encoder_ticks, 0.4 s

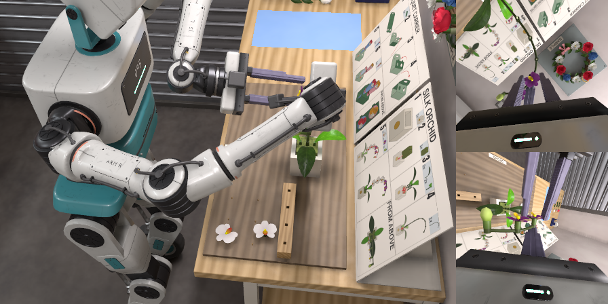R joints 103 28 -79 60 132 -81 38, 569 -32 358, -1 76 -65, 0 65 76, 0. L joints 132 -4 -111 111 53 -95 90, 522 -29 357, 97 12 -19, 0 83 55, 41. Torso joints 380. Base. Camera 549 -896 1149, -15 64 -75, 99 16 -6
3218,2363,1149,2730,3550,1132,2475,0,3552,1999,786,3314,2656,963,3071,41,380,0,0,2048

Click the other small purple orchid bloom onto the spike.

3215,2365,1153,2734,3547,1134,2476,0,3556,1996,779,3312,2659,968,3077,52,381,0,0,2048
